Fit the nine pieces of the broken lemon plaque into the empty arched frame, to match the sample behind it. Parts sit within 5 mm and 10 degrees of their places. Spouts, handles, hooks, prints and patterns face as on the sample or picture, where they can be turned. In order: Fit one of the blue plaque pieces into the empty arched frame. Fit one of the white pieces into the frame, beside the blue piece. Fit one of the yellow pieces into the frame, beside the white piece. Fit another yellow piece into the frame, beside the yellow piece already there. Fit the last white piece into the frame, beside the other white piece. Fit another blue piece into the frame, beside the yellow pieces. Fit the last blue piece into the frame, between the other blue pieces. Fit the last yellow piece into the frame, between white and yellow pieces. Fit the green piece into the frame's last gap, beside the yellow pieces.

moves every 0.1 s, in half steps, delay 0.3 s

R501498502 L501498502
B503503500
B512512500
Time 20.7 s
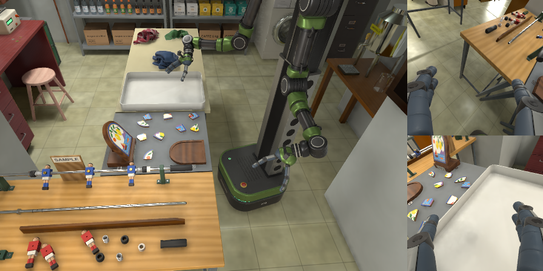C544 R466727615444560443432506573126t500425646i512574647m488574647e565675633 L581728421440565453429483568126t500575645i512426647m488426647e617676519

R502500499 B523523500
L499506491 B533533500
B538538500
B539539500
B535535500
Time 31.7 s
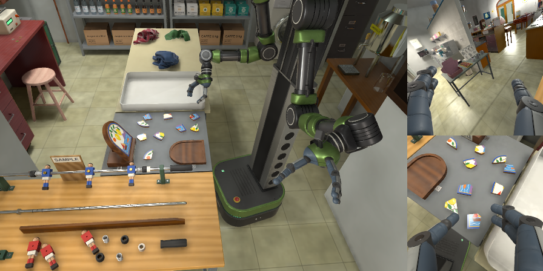C544 R498731562453582467433491573056t500463645i512535646m488536646e597671598 L571636345444518419430542558126t500575645i512426647m488426647e606667451

R500530503e499530498 L501528504e500530500
R501546502e500546500 L501544504e500546500
R501560502e497554500 L502558503e500554503
R501564502e499556498 L502562503e501558504
R500562503e499556498 L501560504e501558504
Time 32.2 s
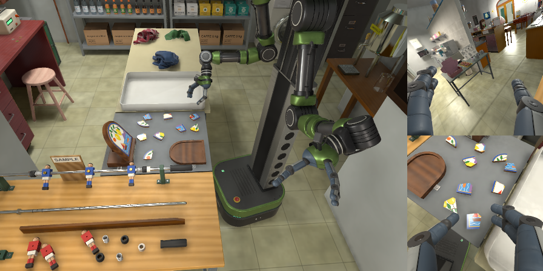C544 R498735562453582467433491573056t500463645i512535646m488536646e597675598 L571640345444518419430542558126t500575645i512426647m488426647e606671451

R500556503e499556498 L501556504e498556501
R501556504e500556500 L500554503e500556500
R502556503e500556500 L500554503e500556500
R501554502e500556500 L501552502e500556500
R501552502e500556500 L502550503e502554499
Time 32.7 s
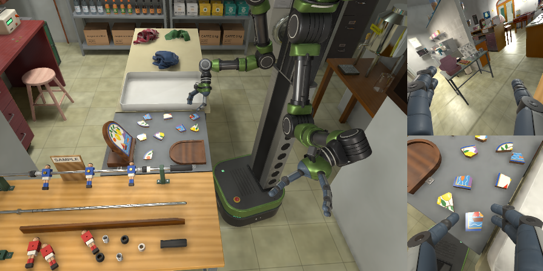C544 R498748562453582467433491573056t500463645i512535646m488536646e597686598 L571653345444518419430542558126t500575645i512426647m488426647e606682452

R501552502e500556500 L502548503e500554497
R501546502e502556499 L501542504e501554494
R501532502e502544499 L501530504e501542494
hold
hold
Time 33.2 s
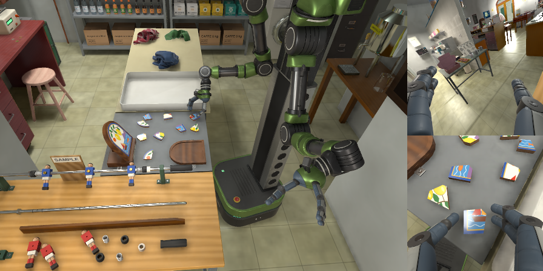C544 R498759562453582467433491573056t500463645i512535646m488536646e597698598 L571664345444518419430542558126t500575645i512426647m488426647e606694451

hold
hold
R500512503
R500522503
R500526503
R501524502
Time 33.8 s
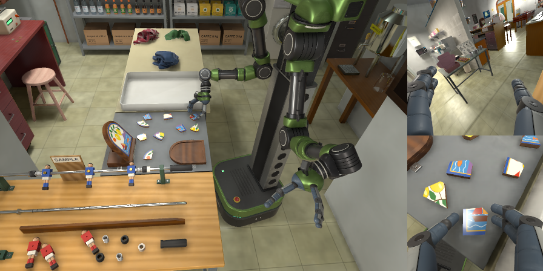C544 R498761561453582467433491573056t500463645i512535646m488536646e597701598 L571666345444518419430542558126t500575645i512426647m488426647e606697451

hold
R502508503
hold
hold
Rt500504500i500496500m500496500
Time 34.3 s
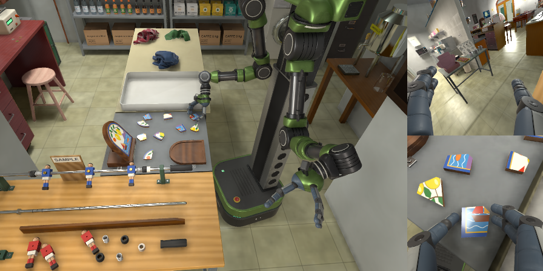C544 R498765561453582467433491573056t500463645i512535646m488536646e596701598 L571666345444518419430542558126t500575645i512426647m488426647e606697451

Rt500505500i500495500m500495500
Rt500505500m500495500
Rt500505500i500495500m500495500
Rt500503500i500498500m500498500
Rt500504499i500497499m500497499
hold
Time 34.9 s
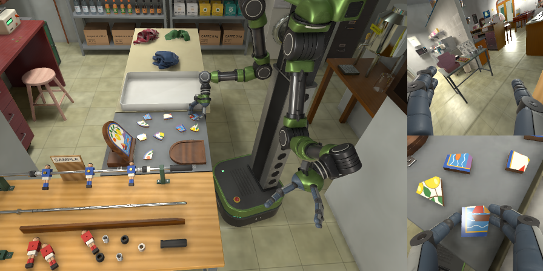C544 R498765562453582467433491573045t500468646i512530646m488531647e596701598 L571666345444518419430542558126t500575645i512426647m488426647e606697451

Rt500504499i500498500m500495499
R500496500
R499484496
R501468484i500499500
R503456453500506500500
R507450418500514500500
R509456390500520500500
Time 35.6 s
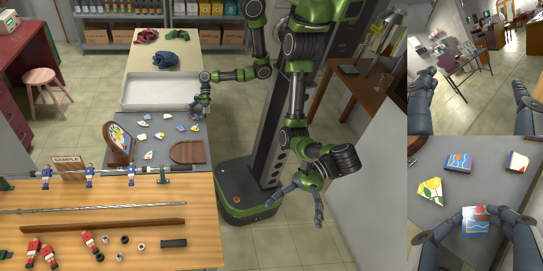C544 R498764561453582467433491573043t500470645i512527646m488531646e597701599 L571666345444518419430542558126t500575645i512426647m488426647e606697451

R510464374498524501500
R511474366497528500500
R512480363497528500500 L500498503
R514486362496528501500
R512490363496528501500
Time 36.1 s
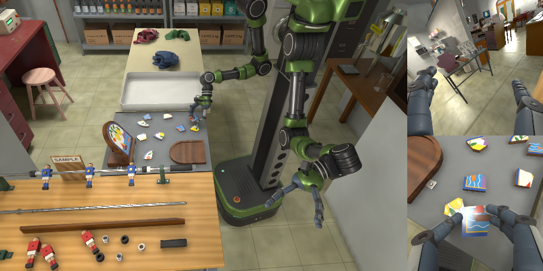C544 R499756542450583474442490581042t500470645i512527646m488531646e591701612 L571666345444518419430542558126t500575645i512426647m488426647e606697451

R514492362497528502500
R512496360497528500500
R512498360497530500500
R512502360497532500500
R514508362497532500500
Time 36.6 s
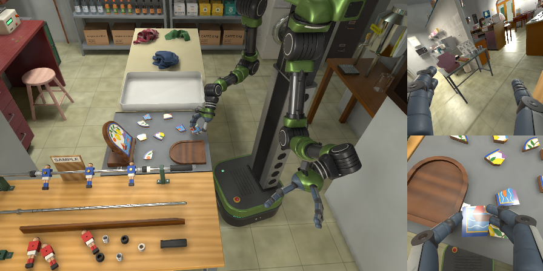C544 R501754514445582484460490591042t500470645i512527646m488531646e573705608 L571666345444518419430542558126t500575645i512426647m488426647e606697451

R514512369497532500500
R512518397497524500500
R510520431497516500500
R505516466500508500500
hold
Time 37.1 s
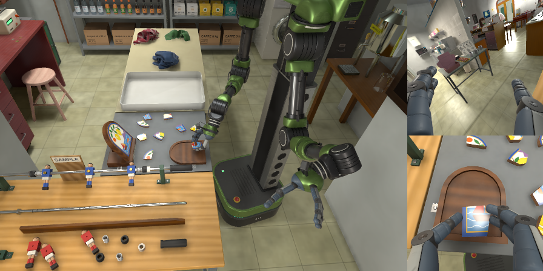C544 R503756486443582497481491598042t500470645i512527646m488531646e561705584 L571666345444518419430542558126t500575645i512426647m488426647e606697451

hold
hold
hold
hold
R502504499499500498500
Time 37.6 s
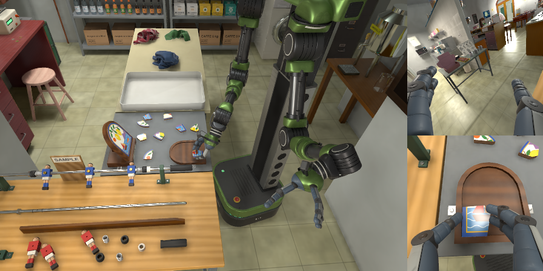C544 R504758479443582500486491599042t500470645i512527646m488531646e560705579 L571666345444518419430542558126t500575645i512426647m488426647e606697451

R502508499499500496500
R502512499
R501512502
R501510502
R501506502
R503502500
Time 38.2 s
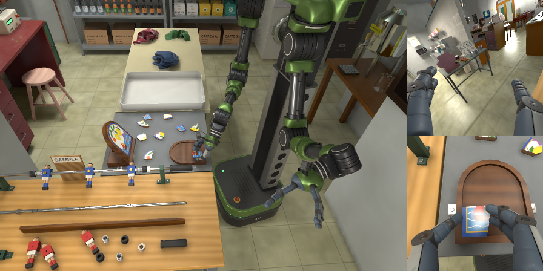C544 R504760479444583499486491599042t500470645i512527646m488531646e559704579 L571666345444518419430542558126t500575645i512426647m488426647e606697451

R503500498
R504500499
hold
R503498500
hold
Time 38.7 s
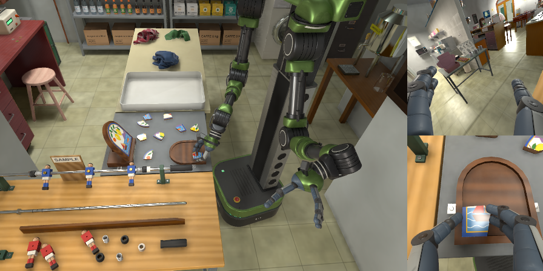C544 R504761478444583499486491599042t500470645i512527646m488531646e559704578 L571666345444518419430542558126t500575645i512426647m488426647e606697451

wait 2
Rm500496500
Rt500501500m500499500
Rt500499500i500501500m500501500
Rt500498500i500503500m500502500
Rt500496500i500504500m500503500
Rt500496500i500507500m500502500
